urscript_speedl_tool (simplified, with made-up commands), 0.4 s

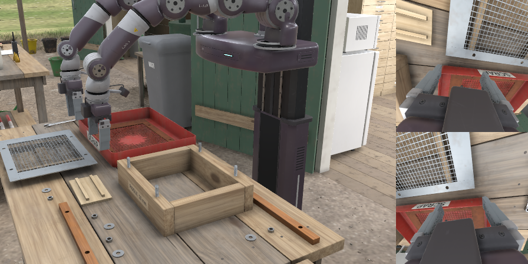R -432 445 1404, 5 99 -13, -50 14 86, 94. L -299 446 1173, -8 99 12, -50 -14 85, 94. Base. Camera 532, 0 34 94, 100 0 0

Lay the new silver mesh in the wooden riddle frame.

right: speedl(in_tool([-0.008, 0.000, -0.005, 0.00, 0.01, 0.00]), a=5)
right: rq_move(0)
left: speedl(in_tool([-0.008, 0.001, -0.005, 0.00, 0.01, 0.00]), a=5)
left: rq_move(0)
set_base([0.064, 0.002, -0.003])
